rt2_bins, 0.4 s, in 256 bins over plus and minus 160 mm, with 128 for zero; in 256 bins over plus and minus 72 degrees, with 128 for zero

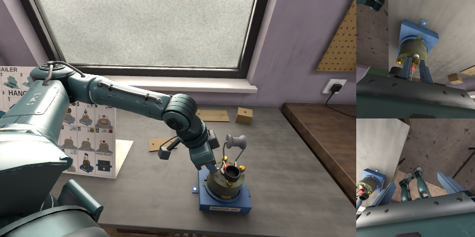R 351 -261 284, 1 0 -100, -37 -93 0, 110. L 386 122 148, 27 -35 -90, 79 62 0, 21. Base. Camera 101 48 529, 66 44 -61, 55 -83 0

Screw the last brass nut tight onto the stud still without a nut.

0 128 128 128 128 128 128 0 126 124 128 129 128 199 205 128 128 128
